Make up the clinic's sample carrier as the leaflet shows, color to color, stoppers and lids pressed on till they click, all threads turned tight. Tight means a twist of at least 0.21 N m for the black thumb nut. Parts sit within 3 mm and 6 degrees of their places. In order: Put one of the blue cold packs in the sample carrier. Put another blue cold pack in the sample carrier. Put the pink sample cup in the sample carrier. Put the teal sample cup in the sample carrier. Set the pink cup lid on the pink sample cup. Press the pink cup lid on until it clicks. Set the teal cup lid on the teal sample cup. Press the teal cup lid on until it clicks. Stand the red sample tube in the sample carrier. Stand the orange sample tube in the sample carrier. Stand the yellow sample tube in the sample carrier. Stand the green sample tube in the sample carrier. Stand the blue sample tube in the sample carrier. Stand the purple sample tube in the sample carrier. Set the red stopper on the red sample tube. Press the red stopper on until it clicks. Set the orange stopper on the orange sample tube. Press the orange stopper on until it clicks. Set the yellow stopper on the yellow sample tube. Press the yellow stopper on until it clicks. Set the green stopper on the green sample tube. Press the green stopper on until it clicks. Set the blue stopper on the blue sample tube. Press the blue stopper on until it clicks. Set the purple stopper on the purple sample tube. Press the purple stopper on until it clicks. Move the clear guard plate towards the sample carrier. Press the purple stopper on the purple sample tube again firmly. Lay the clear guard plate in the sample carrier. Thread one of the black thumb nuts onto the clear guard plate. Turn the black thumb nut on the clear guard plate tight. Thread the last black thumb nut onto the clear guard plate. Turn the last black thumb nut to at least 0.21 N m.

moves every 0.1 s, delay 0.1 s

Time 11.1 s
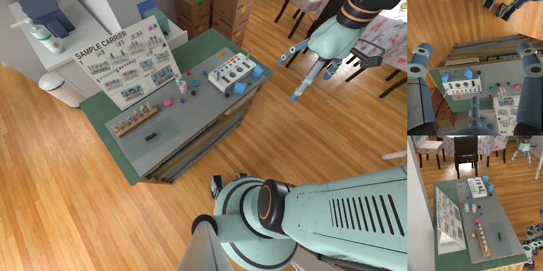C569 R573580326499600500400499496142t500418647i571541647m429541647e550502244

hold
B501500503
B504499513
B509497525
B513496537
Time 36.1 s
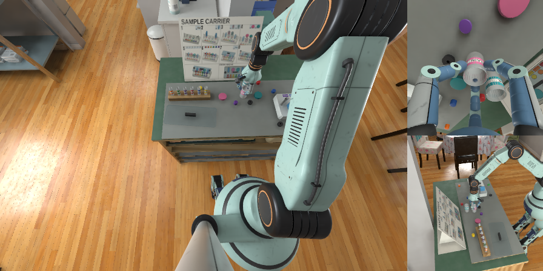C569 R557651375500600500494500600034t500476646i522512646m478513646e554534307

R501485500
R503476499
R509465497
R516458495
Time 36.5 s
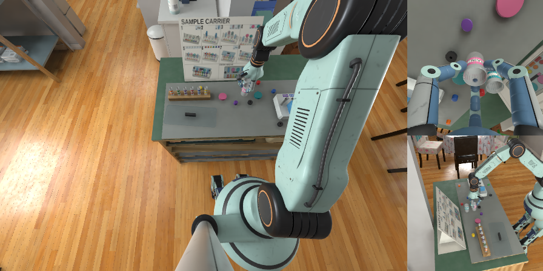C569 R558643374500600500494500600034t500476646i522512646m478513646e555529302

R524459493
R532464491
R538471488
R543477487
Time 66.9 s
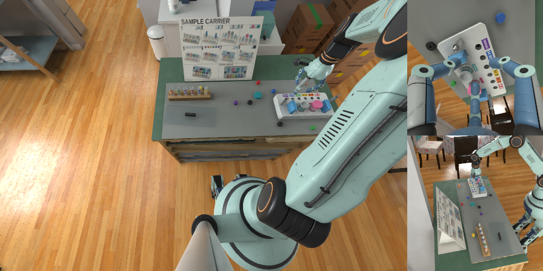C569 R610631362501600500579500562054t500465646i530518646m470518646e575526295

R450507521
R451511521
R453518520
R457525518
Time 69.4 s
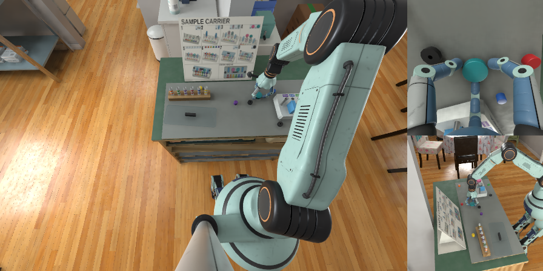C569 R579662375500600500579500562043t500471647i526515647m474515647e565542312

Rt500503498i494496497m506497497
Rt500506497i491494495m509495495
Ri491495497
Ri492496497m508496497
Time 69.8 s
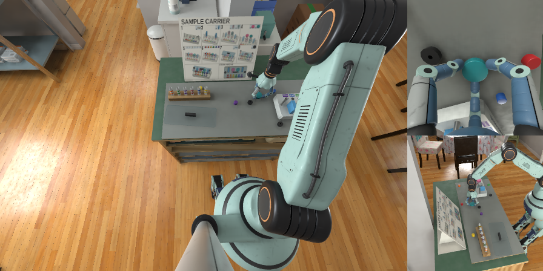C569 R579662375500600500579500562041t500470646i525514646m475514646e565542312

hold
Rm507496498
hold
R500499500
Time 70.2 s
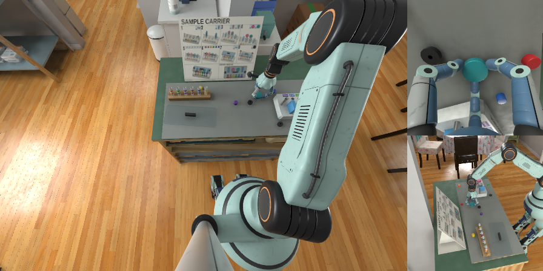C569 R579662375500600500579500562041t500471646i525514646m475514646e565542312

R500497500
R500493500
R501485499500501500500
R502475498500502500500
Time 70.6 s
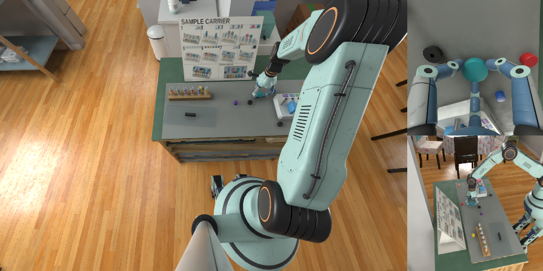C569 R579659375500600500579500561041t500471646i525514646m475514646e565540310

R508464496500503500500
R515455493500505500500
R523455487500505500500
R530462483499505500500
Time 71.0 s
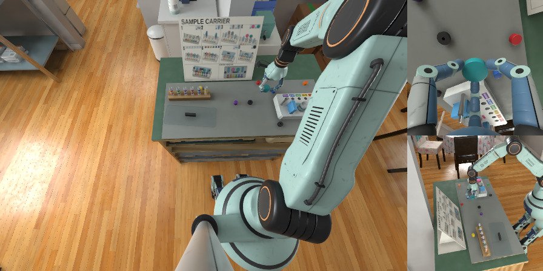C569 R586641372500600501583499556041t500471646i525514646m475514646e566530302

R537469479499505500500
R541477477499505500500
R544484476499505500500
R545490475499505500500
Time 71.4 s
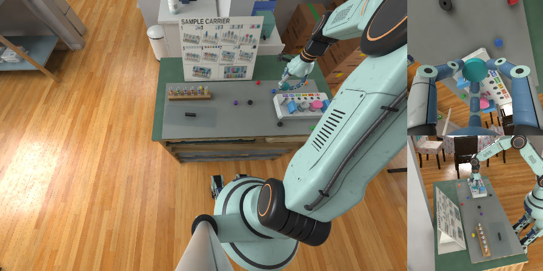C569 R603630362500600500587500550041t500471646i525514646m475514646e572524294

R546494474500505499500
R546498474500505499500
R541506477499505500500
R533513482499504500500
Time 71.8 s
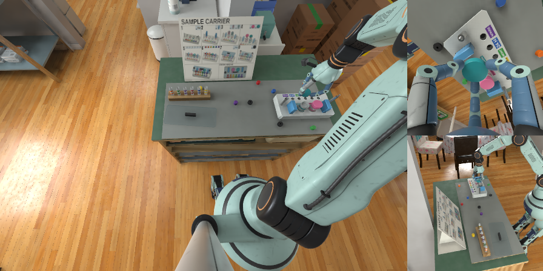C569 R623629351499600500590500543041t500471646i525514646m475514646e580523290

R521517489500503499500
R509518494500502499500
R503511498
R501504500
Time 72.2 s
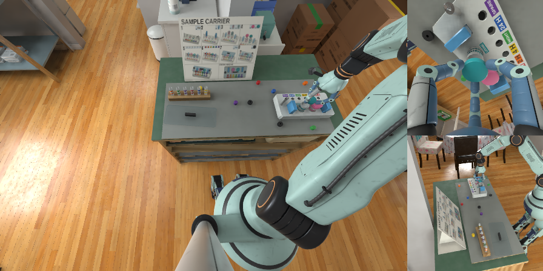C569 R629636347500600500592500540041t500471646i525514646m475514646e584526291

hold
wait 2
R499501500
R500502500
R500503500
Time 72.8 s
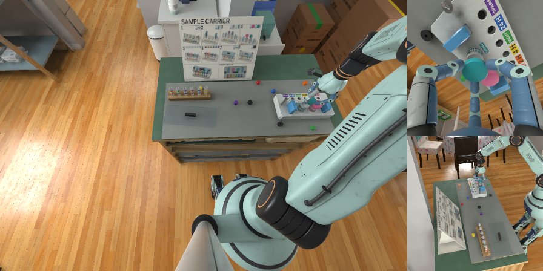C569 R629636347500600500592500540041t500471646i525514646m475514646e584526291

R500503500
R500504500
R500505500
R500505500
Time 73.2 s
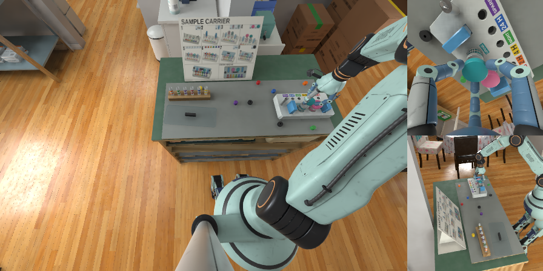C569 R629638347500600500592500540041t500471646i525514646m475514646e584527291

R500504500
R500504500
R500505500
R500505500
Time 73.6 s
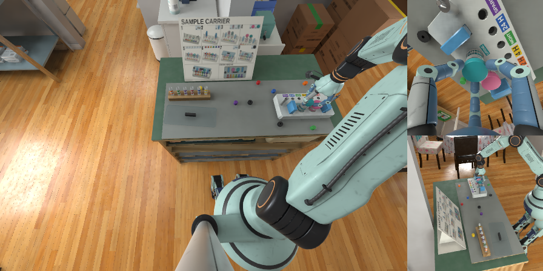C569 R629640347500600500592500540041t500471646i525514646m475514646e585528292

R500505500
R500505500
R500505500
R500505500
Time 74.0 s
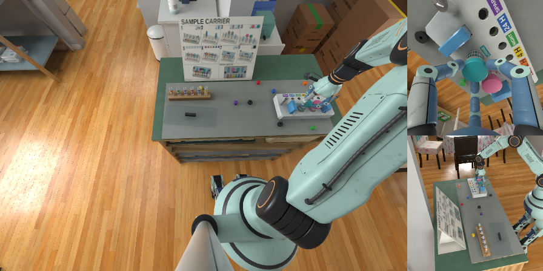C569 R629642347500600500592500540041t500471646i525514646m475514646e585529293

R500505500
R500504500
R500504500
hold
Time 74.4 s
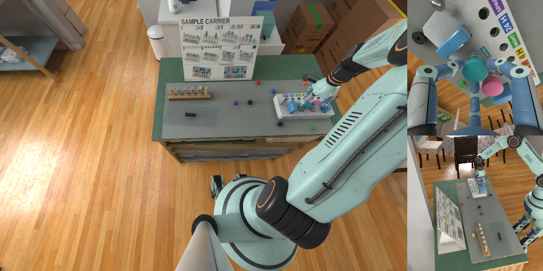C569 R629644347500600500592500540041t500471646i525514646m475514646e586529294

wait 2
Rt500503499i496497499m504498499
Rt500500499i499500500m501500500
Rt500498500i502501500m498501500
Rt500496500i504502500m496502500
hold
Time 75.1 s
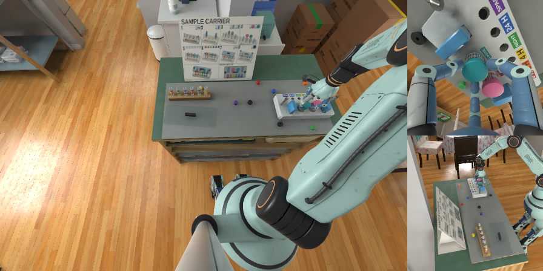C569 R629645347500600500592500540046t500469646i527515646m473515646e586529294

Rt500497500
Ri502501500m498501500
Rm499501500
Ri501501500m499501500
Rt500499500
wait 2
R500495500
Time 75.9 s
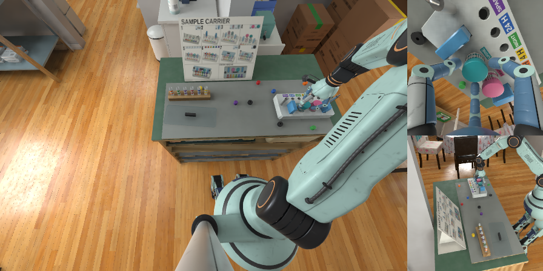C569 R629645347500600500592500540053t500465646i530517646m470517646e586529294

R500490500
R499490500t500506499i492495498m508496498
R499493500t500502500i499499500m502499500
R500497500t500508498i489494497m511494497
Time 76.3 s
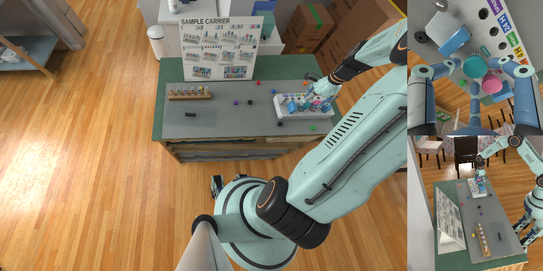C569 R629641347500600500592500540047t500467646i527516646m473516646e585528292

Rt500499501i503502501m498501501
Rt500503501i497498501m503498501
Rt500509502i493496502m507496502
Rm508495501
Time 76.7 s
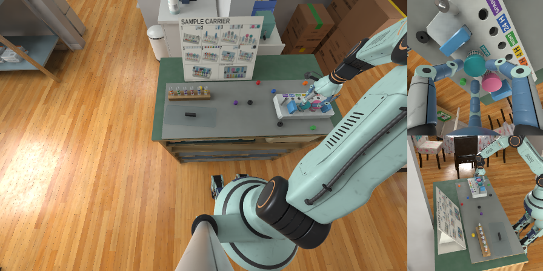C569 R629641347500600500592500540042t500470646i525514646m476514646e585528292

Rt500503499i496498499m504498499
Rt500511495i486492493m514492493
Rt500506498i494496497m506496497
Rt500513495i486492493m514492493
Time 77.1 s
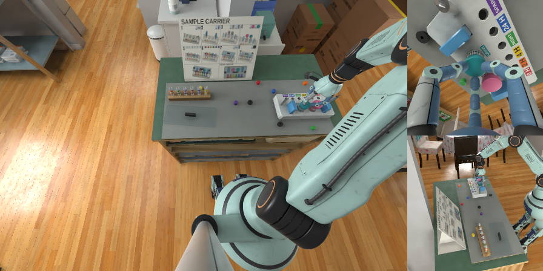C569 R629641347500600500592500540016t500482644i513508644m487508644e585528292

Rt500515493i482490489m517490489
Rt500495503i506504504m494504504
R500504500i511507506m490507506
R500508500m490507506
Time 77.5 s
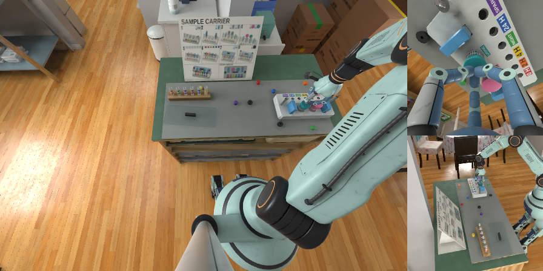C569 R629641347500600500592500540004t500488644i508504643m492504642e585528293

R500510500
R500511500
R500511500i503502502m496502502
Rt500496502i504502502m495502502
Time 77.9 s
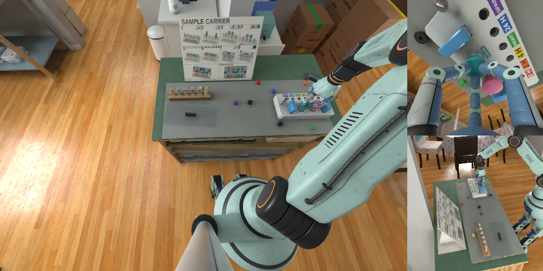C569 R629643348500600500592500540016t500484645i514509645m487509645e586529294

Ri504502503
Rt500495503i505502503m494502503
Rt500491503i509504503m491504503
R500506500t500490503i510505503m489505503
R500501500t500489503i511505503m488505503
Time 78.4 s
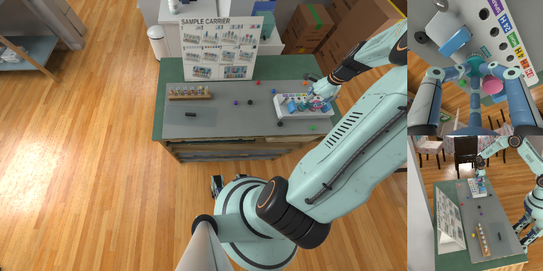C569 R629642347500600500592500540020t500482645i515509645m484509645e585528293

R500493500t500489503i511505503m489505503
R497485501t500497501i508504503
R484476503t500503499i500500501m501500500
R469473506500499500500t500505499i495498499m505498499
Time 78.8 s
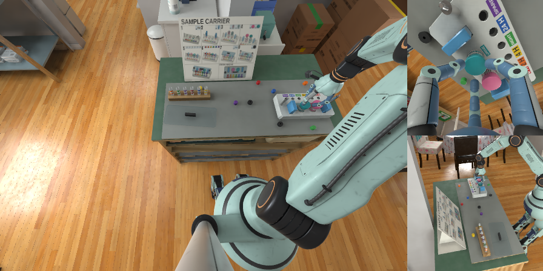C569 R626636348500600500592500540040t500474648i525514649m475513648e582525291

R457480508500498500500t500504499m506498499
R450490509i496498498
R449497509500499500500m502499499
R448499510500498501500
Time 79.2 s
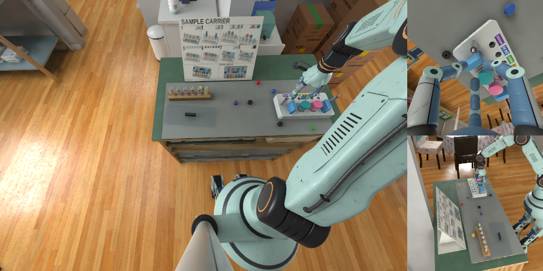C569 R605631351501600500591499542029t500477647i520511647m480512647e571519288

R448500510500498501500
R448500509
R448500509500498501500
R448500509
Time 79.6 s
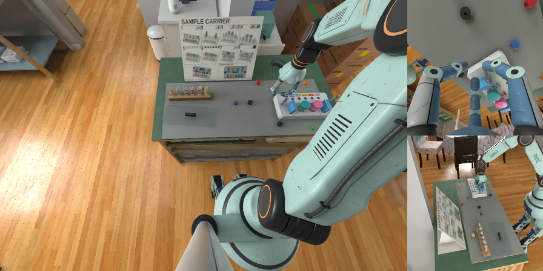C569 R582631356501600500590500545029t500477647i519511646m481511646e562518288

R449500510500498500500
R449500510500498500500
R448501510500498501500
R447501510
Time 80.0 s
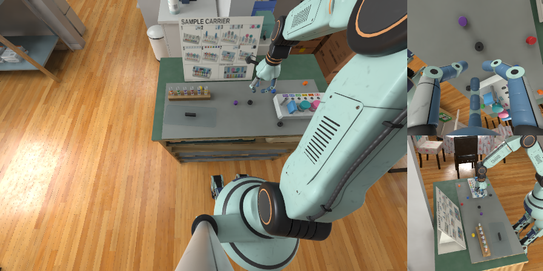C569 R559631360501600500588499547029t500477647i519511646m481511646e554518289

R449500509500499501500
R449500509501498501500
R448500509501498501500
R449500510500498501500
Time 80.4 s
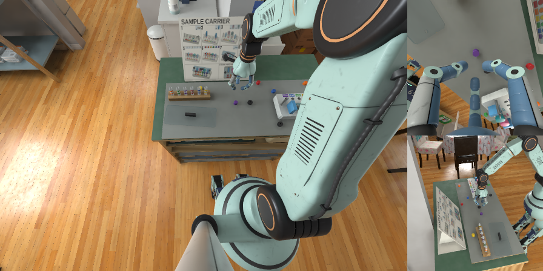C569 R536631364501600500587499549029t500477647i519511646m481511646e545520292

R449500510500498501500
R447501510500498500500
R448501509
R448501509500498501500
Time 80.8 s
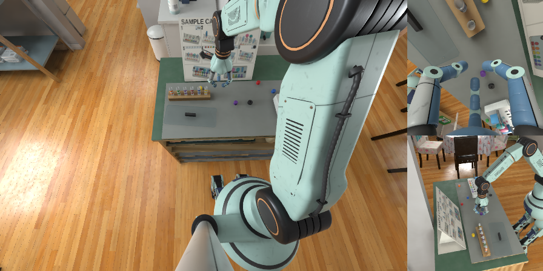C569 R512631368501600500586499551029t500477647i519511646m481511646e536526297

R449502510
R450505510501498501500
R455510508
R462514506
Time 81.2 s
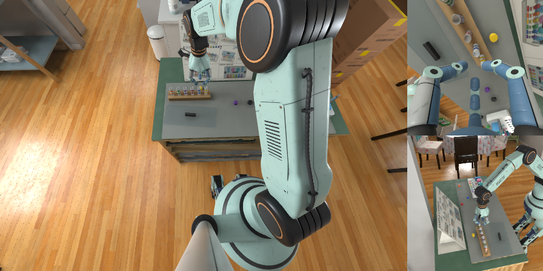C569 R491633372501600500584500554029t500477647i519511646m481511646e525534302

R475517505500499501500
R487518503
R495511501
R499503500
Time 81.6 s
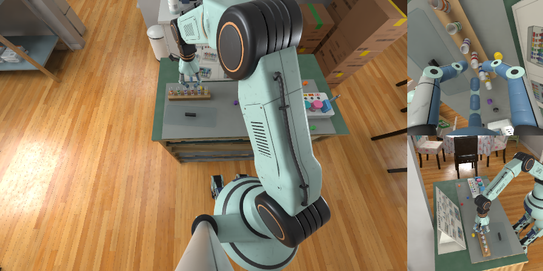C569 R483639374500600500584500554029t500477647i519511646m481511646e521540305

hold
hold
R501507499t500503499i498499499m502499499
R501514498t500506497i493496497m507496497
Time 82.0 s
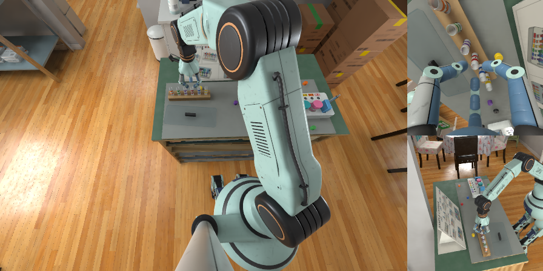C569 R483641373500600500584500554028t500478647i519511646m481511646e521540305

R501517499t500502499i498499499m502499499
R500515500t500503499i496498499m504498499
R500511500t500505499i494497498m506497498
R500507499
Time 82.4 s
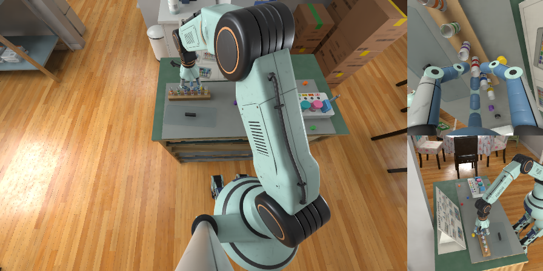C569 R483647373500600500584500554017t500483645i514508644m486508645e520542307

R500504500t500497502i504502502m497502502
Ri505503503
Rt500495502i506503503m494503503
Rt500504500i498499501m502499501
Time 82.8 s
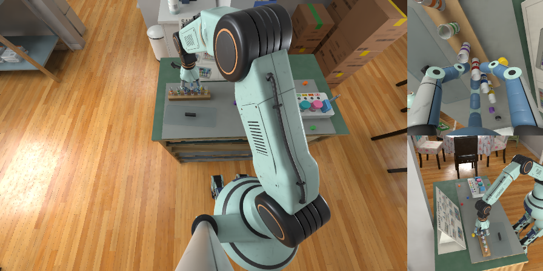C569 R483648373500600500584500554022t500480647i517510646m484510646e520543307

Rt500505500i496498500
Rt500505500m505497500
Rt500505500i495497500m505497500
Rt500505500m504497500
